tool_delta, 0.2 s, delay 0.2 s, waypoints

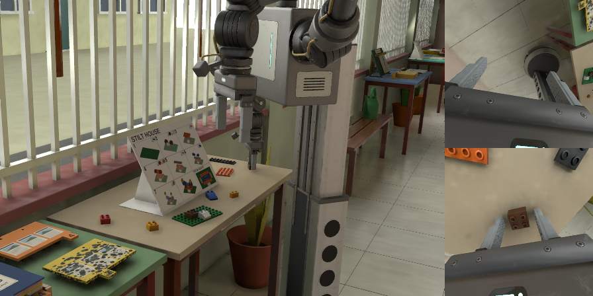R 161 707 2357, 0 100 0, -18 0 98, 54. L 31 259 1115, 0 100 0, -39 0 92, 110. Base. Camera 725, 1 26 97, 100 -4 0

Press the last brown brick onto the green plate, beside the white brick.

R500500499500500499446 L500500500 B500500500
